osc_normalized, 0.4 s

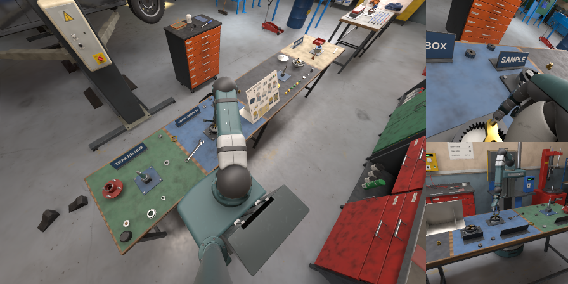R 562 -307 948, 17 14 -98, 64 -77 1, 32, tips 15 13 125, 15 77 125, 6 44 63. Base. Camera -5 131 1850, 41 -31 -86, -61 -79 0

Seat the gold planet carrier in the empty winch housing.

[0.007, -0.024, -0.032, 0.005, 0.006, 0.000, 0.63, 0.000, 0.000, 0.000, 0.000, 0.000, 0.000, 0.000, 0.000, 0.000, 0.000, 0.000, 0.000]
